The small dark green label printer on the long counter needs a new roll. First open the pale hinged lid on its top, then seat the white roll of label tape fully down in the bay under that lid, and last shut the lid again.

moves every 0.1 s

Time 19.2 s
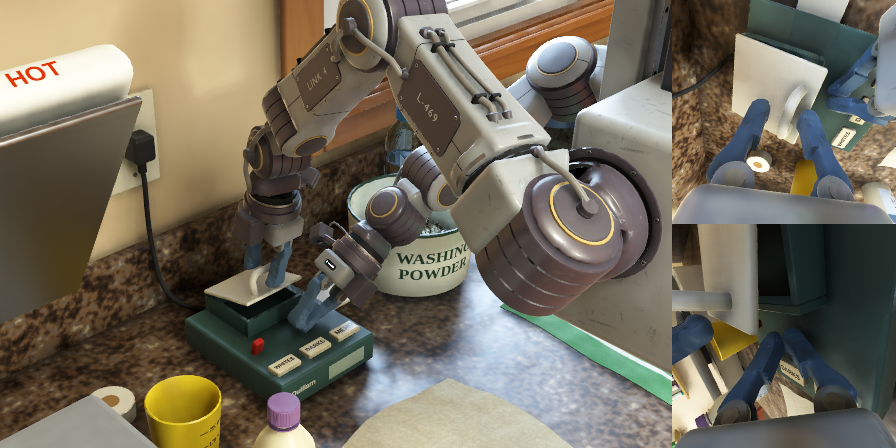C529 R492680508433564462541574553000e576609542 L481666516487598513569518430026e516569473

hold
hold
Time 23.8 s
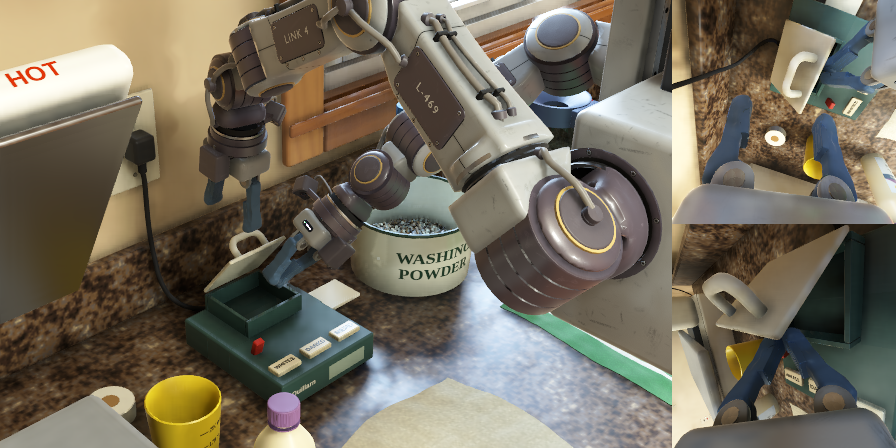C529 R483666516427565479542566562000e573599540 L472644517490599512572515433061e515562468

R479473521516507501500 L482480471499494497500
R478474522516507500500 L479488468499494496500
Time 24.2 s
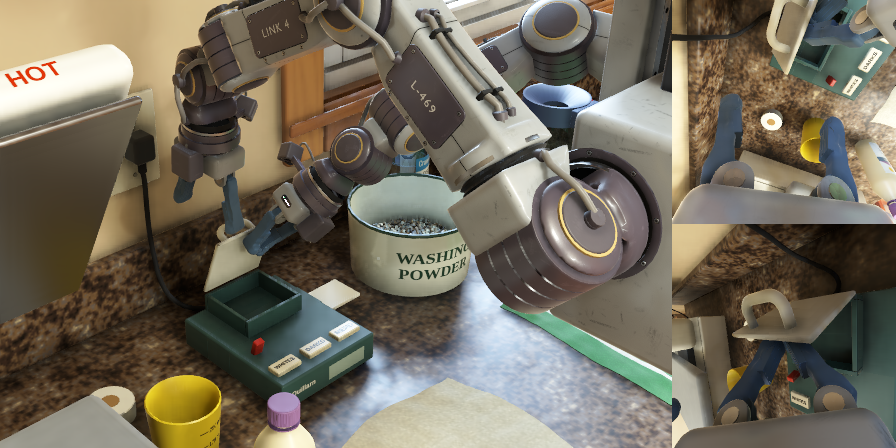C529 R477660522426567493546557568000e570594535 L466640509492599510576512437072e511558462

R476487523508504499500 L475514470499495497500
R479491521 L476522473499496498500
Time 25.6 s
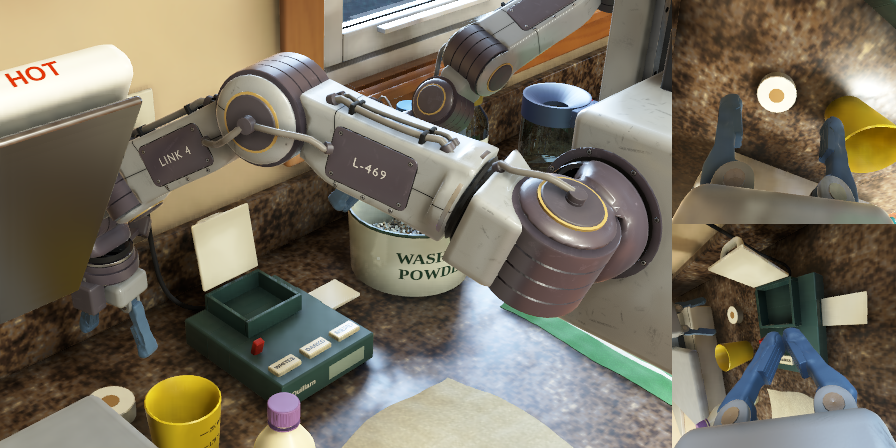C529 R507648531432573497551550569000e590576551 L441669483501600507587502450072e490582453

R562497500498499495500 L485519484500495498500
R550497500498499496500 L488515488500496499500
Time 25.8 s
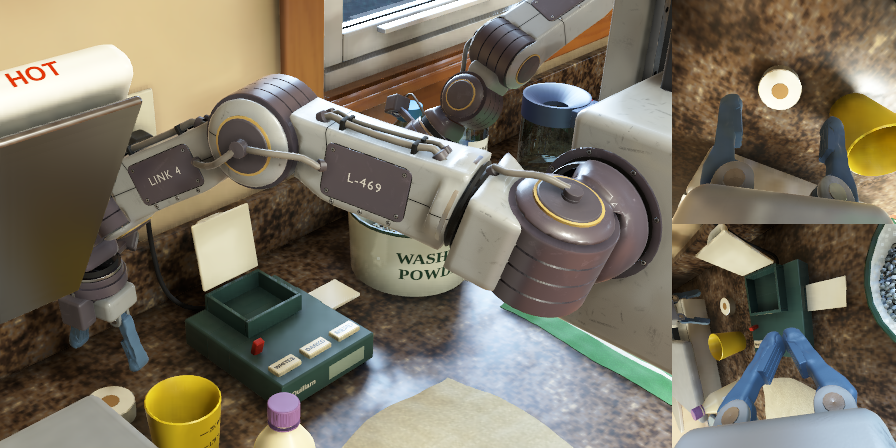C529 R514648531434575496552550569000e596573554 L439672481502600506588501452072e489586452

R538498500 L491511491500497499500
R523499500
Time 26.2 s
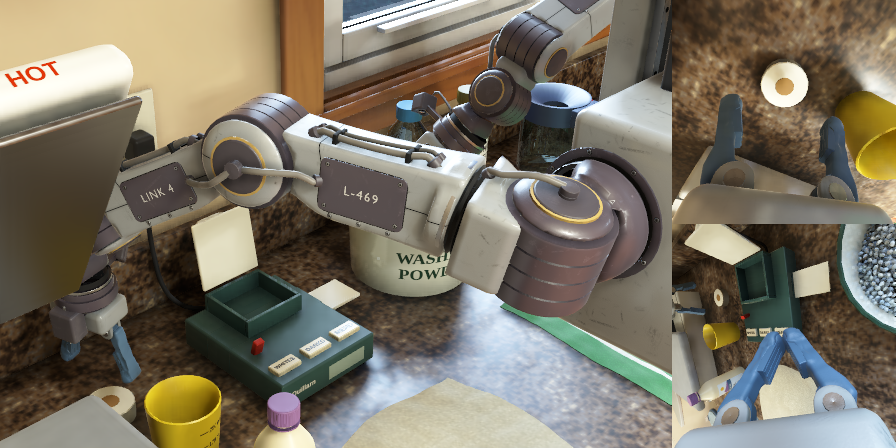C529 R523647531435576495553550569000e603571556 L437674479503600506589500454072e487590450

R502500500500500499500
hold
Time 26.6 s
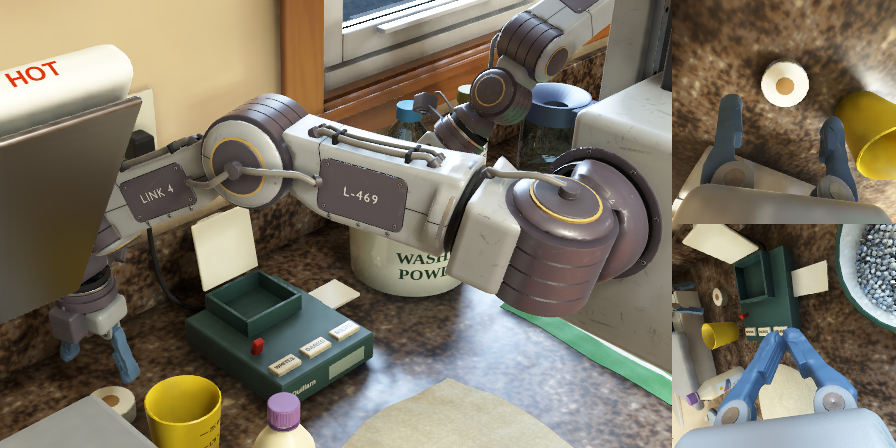C529 R524647531436576495553549569000e604571556 L437674479503600506589500454072e487591450

L501521503
L502532504
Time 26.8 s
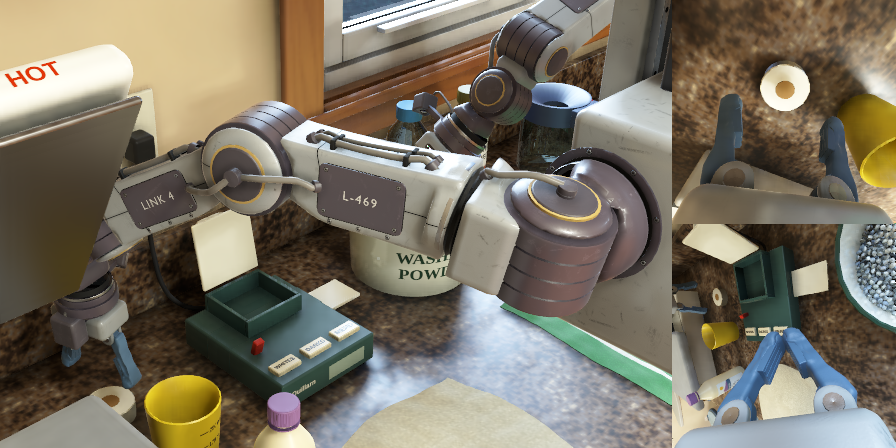C529 R524647531436577495553549569000e603571556 L437678479503600506589500454072e487592450

L502537504
L502535503
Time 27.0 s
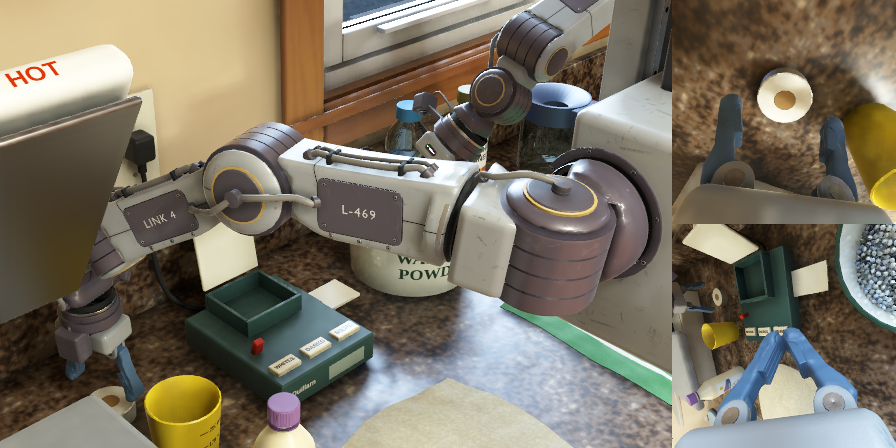C529 R524647531436577495553549569000e603571556 L437683480503600506589500454072e487598451

L501529502
L500519501
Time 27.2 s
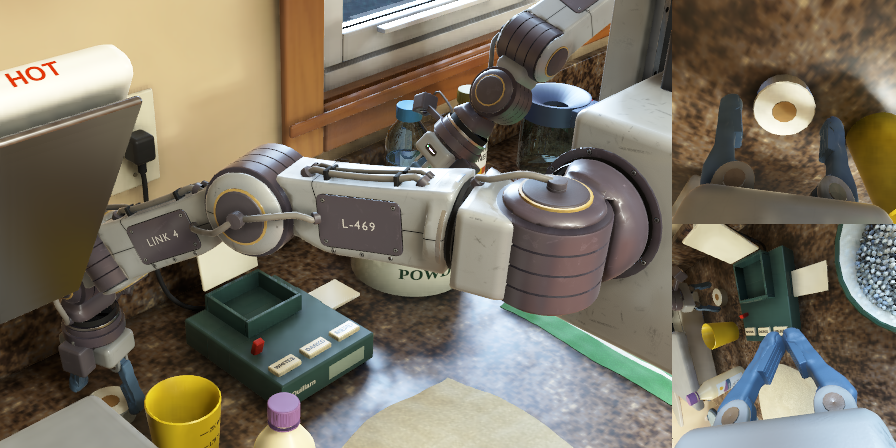C529 R524647531436577495553549569000e603571556 L437688480504600506589500454072e487603451

hold
hold
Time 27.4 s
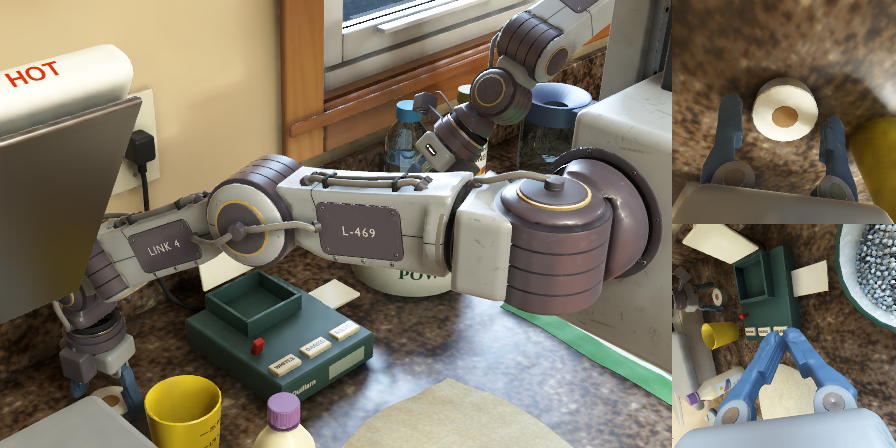C529 R524647531436577495553549569000e603571556 L437689480503600506589500454072e487606451

hold
hold
hold
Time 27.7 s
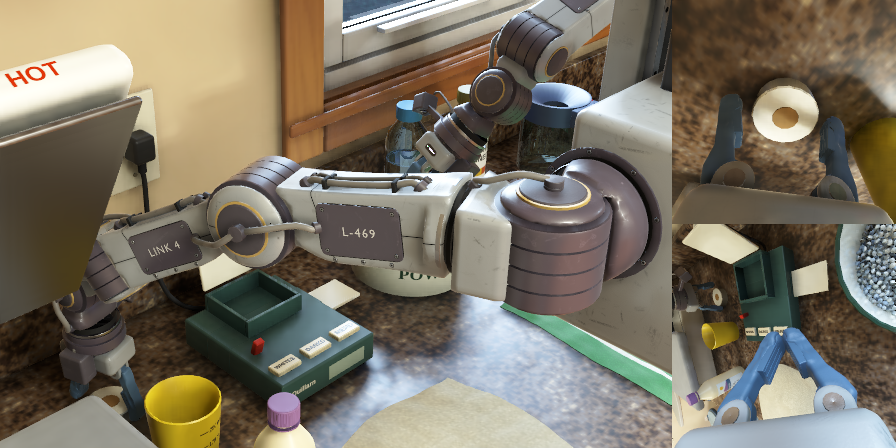C529 R524647531436576495553549569000e603571556 L437689480503600506589500454072e487606450

L500500500500500500480
hold
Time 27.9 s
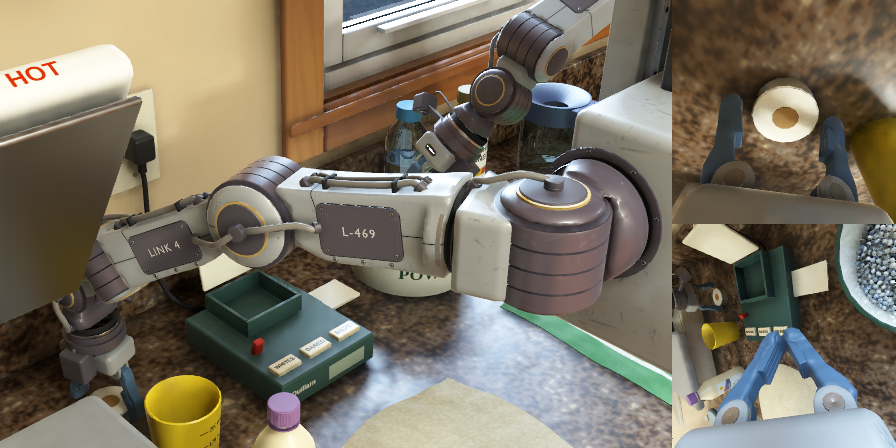C529 R524647531436576495553549569000e603571556 L437689480503600506589500454071e487606450

hold
L500501500
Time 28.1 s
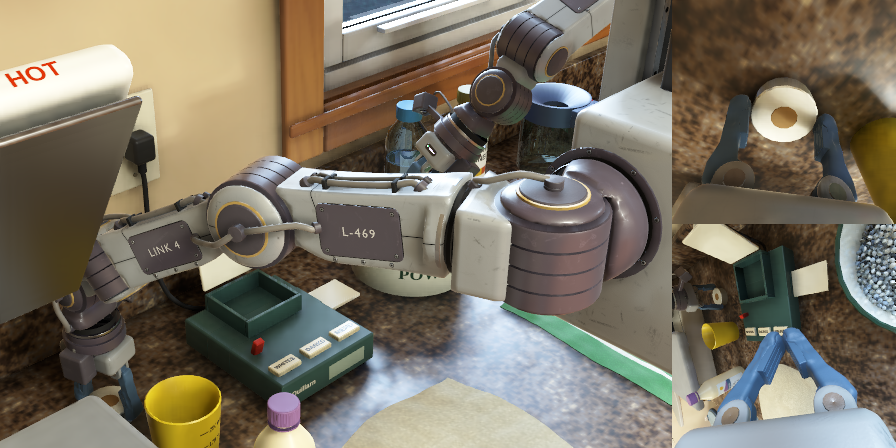C529 R524647531436576495553549569000e603571556 L437689480503600506589500454058e487606450

hold
hold
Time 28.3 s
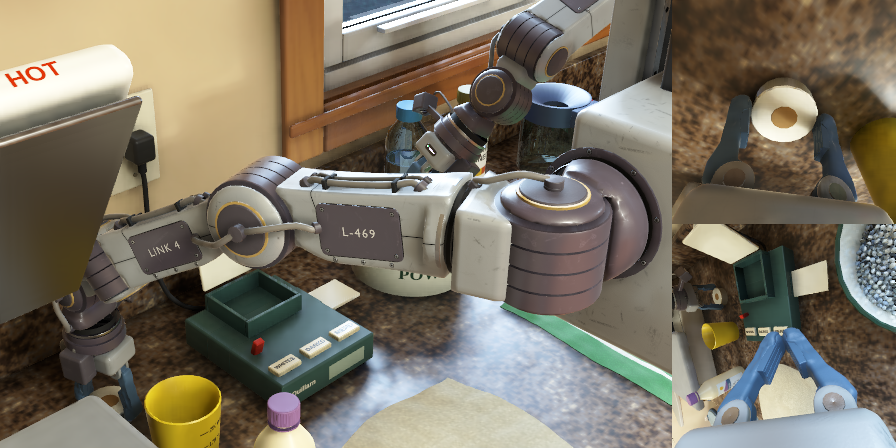C529 R524647531436576495553549569000e603571556 L437689480503600506589500454057e487606450

hold
L501501500500500500490
hold
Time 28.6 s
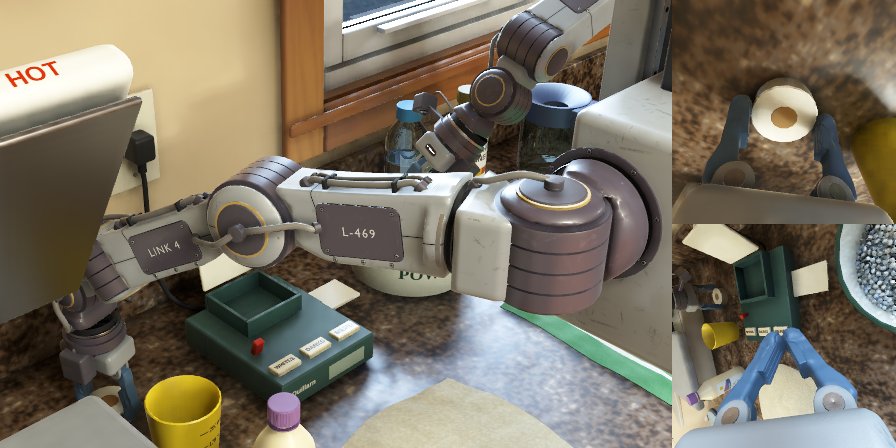C529 R524647531436576495553549569000e603571556 L437689480503600506589500454057e487606450

hold
hold
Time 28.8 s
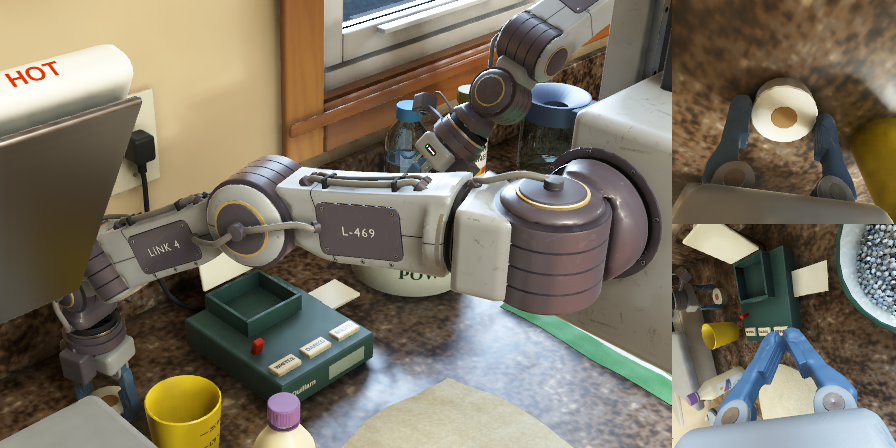C529 R524647531436576495553549569000e603571556 L437689480503600506589500454057e487606450

hold
L501492501
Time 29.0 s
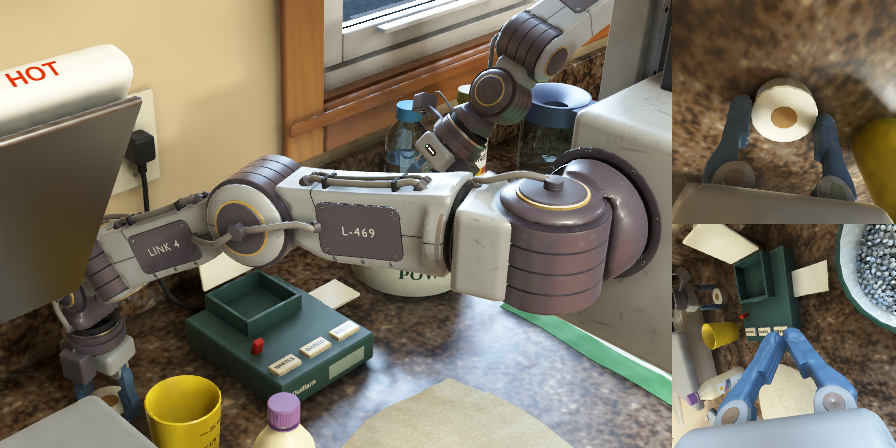C529 R524647531436576495553549569000e603571556 L437689480503600506589500454056e487606450

L503483502
L508471507500498500500
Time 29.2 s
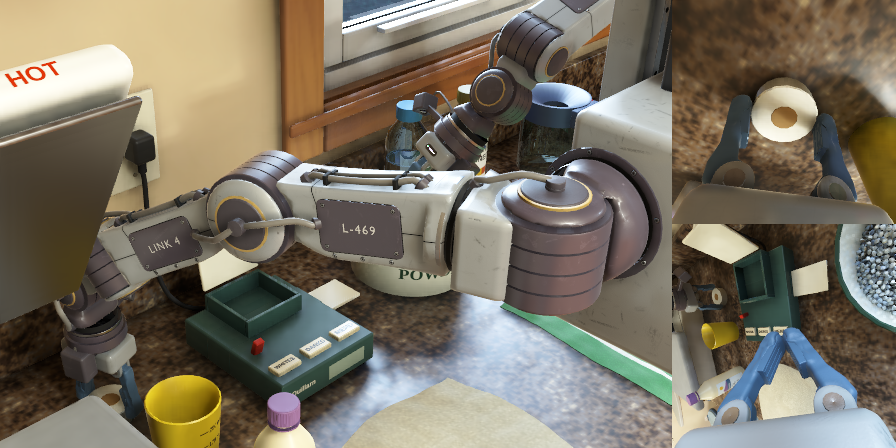C529 R524647531436577495553549569000e603571556 L438688480503600507589500454056e487604451

L516464513500495500500
L530463521500491500500
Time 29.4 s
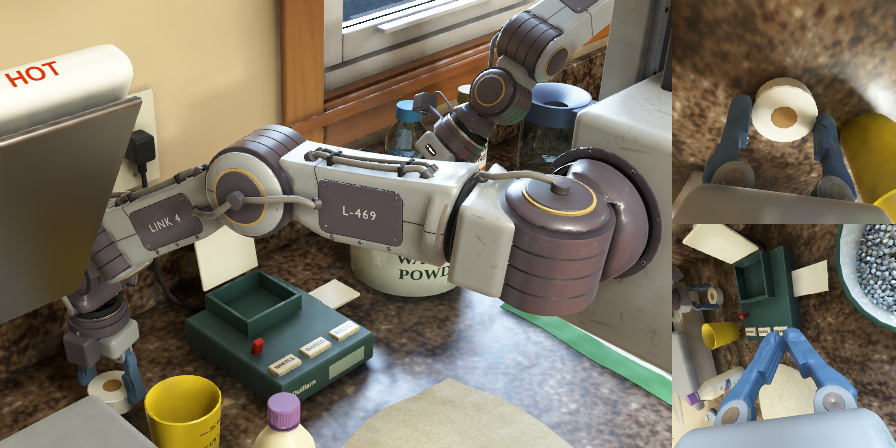C529 R524647531436576495553549569000e603571556 L439683482503600507590501455056e488597452

L541465529499488500500
L549467533499486499500
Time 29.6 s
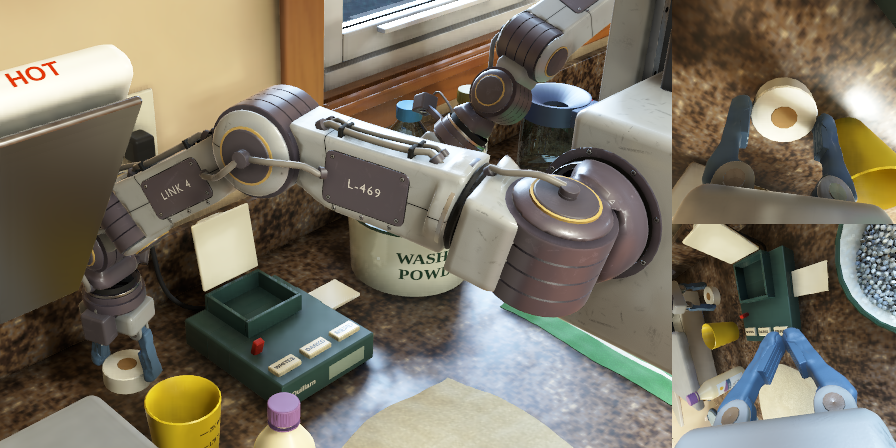C529 R524647531436576495553549569000e603571556 L444678486502600507592501461056e490588455

L553469535499485499500e524452515
L555469535500484499500e524456512
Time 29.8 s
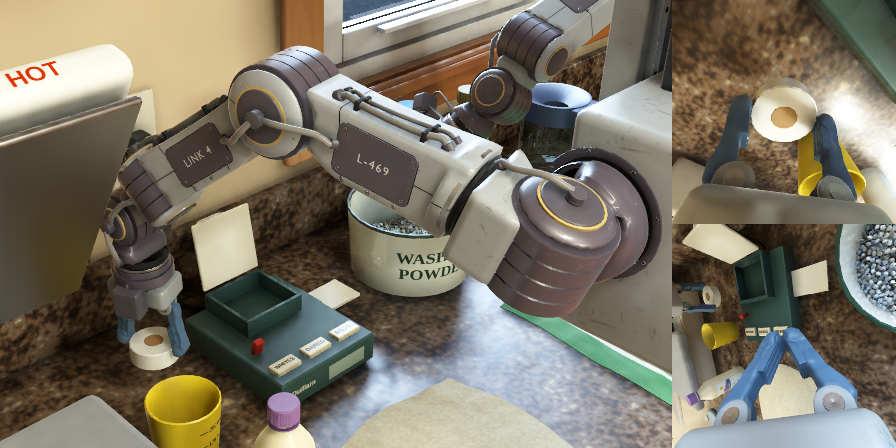C529 R524647531436577495553549569000e603571556 L452673491502600507595501468056e494580458

L556471536500484500500e525462512
L554477542500483500500
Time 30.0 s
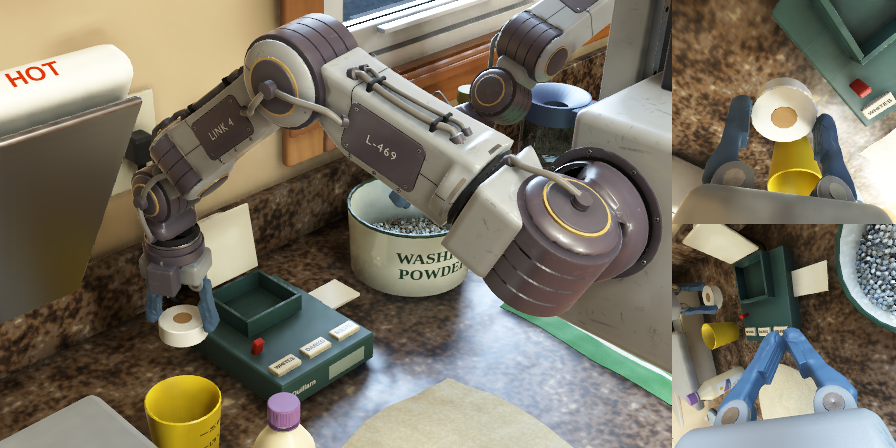C529 R524647531436577495553549569000e603571556 L460668496501600507597501476056e497574459

L549484548499483500500
L540495553500482499500
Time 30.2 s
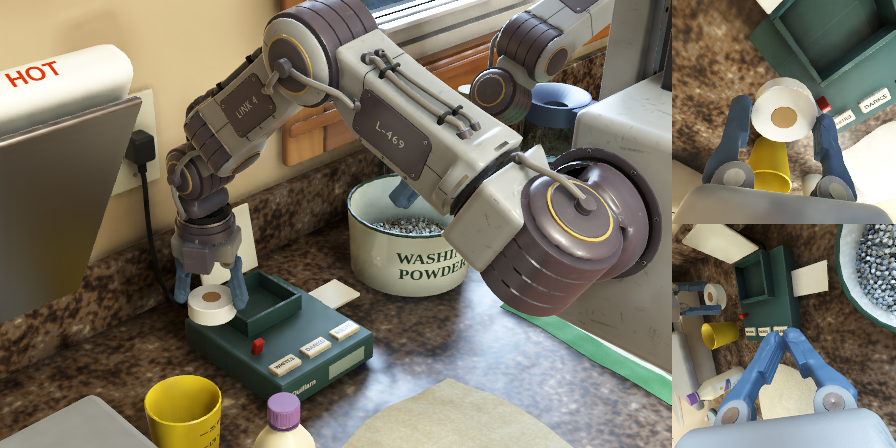C529 R524647531436577495553549569000e603571556 L468665503500600507599501485056e501570462

R500500500 L530503554500483499500
L520508546500486499500
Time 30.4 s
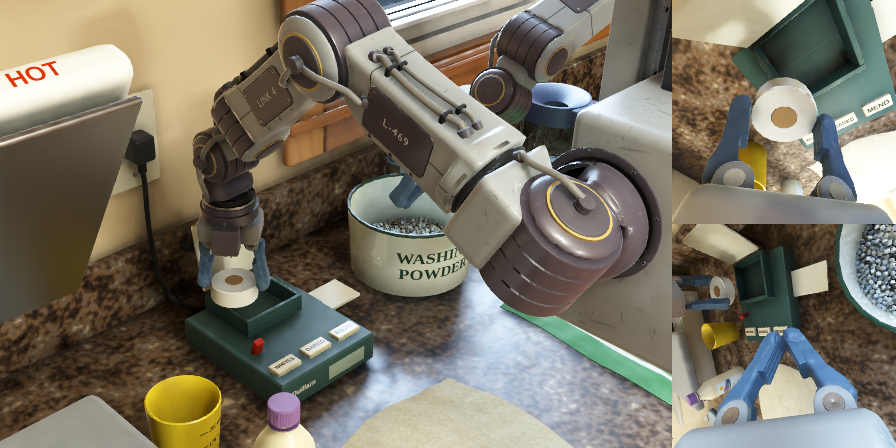C529 R524647531436577495553549569000e603571556 L474665511500600507600500494056e504572466

L513508536500490500500
L507505522501494500500
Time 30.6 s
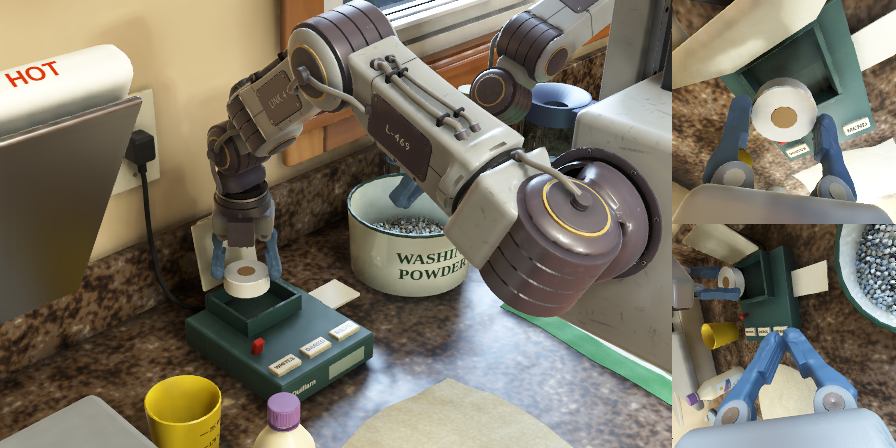C529 R524647531436577495553549569000e603571556 L476666517500600506600500500056e506576470

L504503511
hold
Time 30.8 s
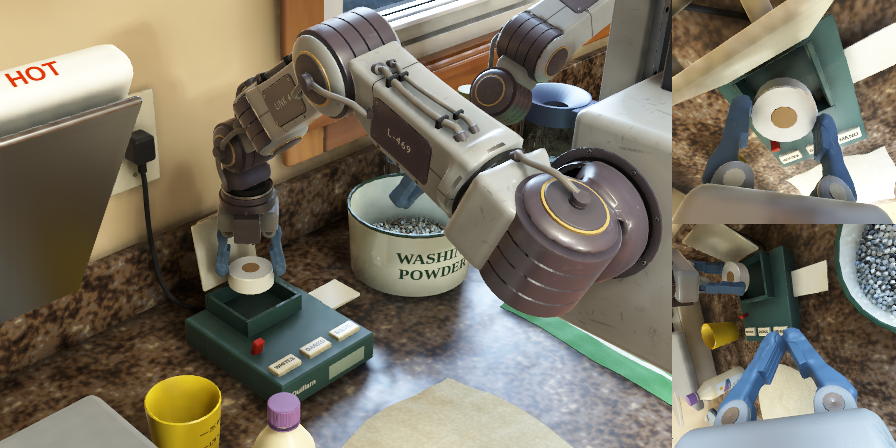C529 R524647531436577495553549569000e603571556 L477667520500600507600500503056e506578471

hold
hold
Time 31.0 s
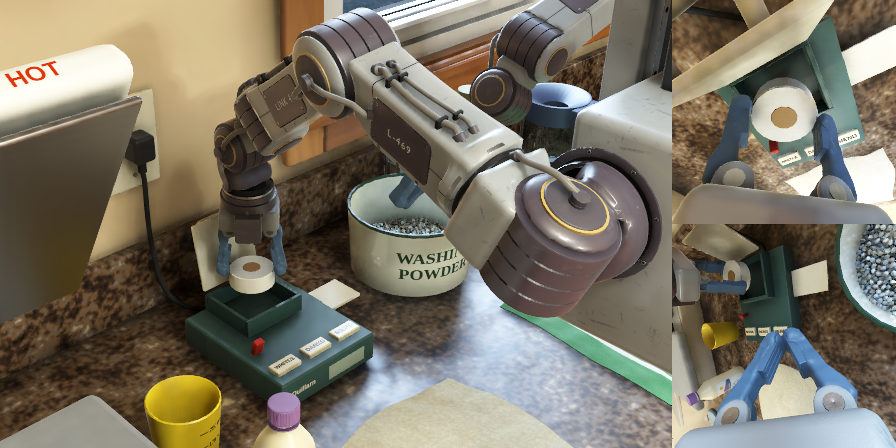C529 R524647531436576495553549569000e603571556 L477667520500600507600500503056e506578471

hold
L500510500500499500500
